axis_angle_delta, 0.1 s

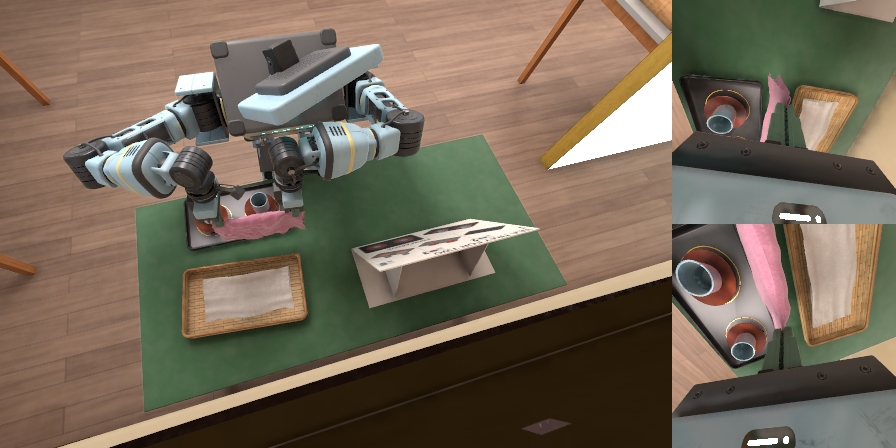R 465 -239 188, 17 -1 -99, 98 -7 17, 2. L 476 -33 186, 16 0 -99, 98 -7 16, 2. Base. Camera 878 -47 999, -38 13 -91, 23 97 4

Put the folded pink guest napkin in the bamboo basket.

right position: 0.7 -4.7 0.0; rotation: -0.73 -0.68 -0.07 0.4; gripper: 0.5
left position: 0.6 -4.7 0.0; rotation: -0.56 -0.83 0.01 0.6; gripper: 0.0
base: 0.0 0.0 0.0
